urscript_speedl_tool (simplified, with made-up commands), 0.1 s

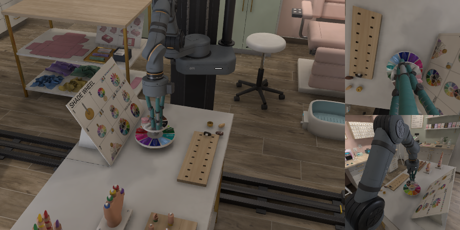R -52 860 1178, 3 98 -17, -74 -9 -66, 18. Base. Camera 985, 1 57 82, 100 -1 0

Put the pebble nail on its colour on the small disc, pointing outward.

speedl(in_tool([-0.002, 0.006, 0.001, 0.00, 0.00, 0.00]), a=5)
rq_move(254)
set_base([0.000, 0.000, 0.00])
